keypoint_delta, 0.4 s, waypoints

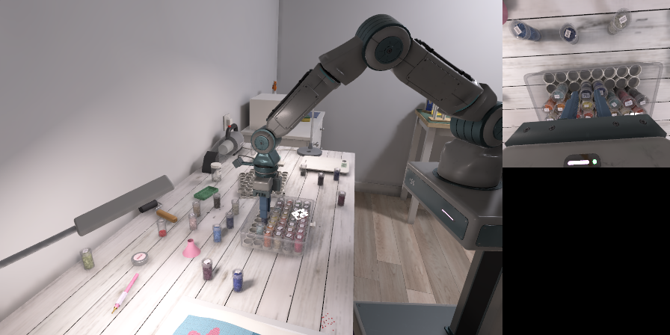R 42 458 789, 0 100 0, 28 0 96, 29. Base. Camera 1276, 0 37 93, 100 0 0

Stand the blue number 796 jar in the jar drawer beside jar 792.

R502494501496500489502501512
